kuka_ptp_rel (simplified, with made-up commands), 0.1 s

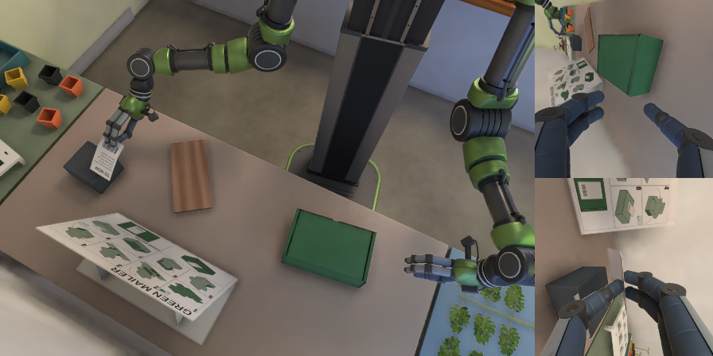R joints 71 6 82 31 -70 -65, 413 -656 1019, 94 -20 -26, 26 -5 97, 0, tips 0 -8 145, 12 7 146, -12 7 147. L joints 17 11 87 14 -101 -101, 524 214 1029, 5 -81 -58, -4 58 -81, 50, tips 0 34 145, 12 -33 147, -12 -33 146. Torso joints 826. Base. Camera 820 -75 1936, -42 -13 -90, -30 95 1

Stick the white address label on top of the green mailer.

R: PTP_REL {A1 -3.03, A2 -1.43, A3 1.80, A4 -1.02, A5 0.88, A6 2.73}
L: GRIP(50.1)
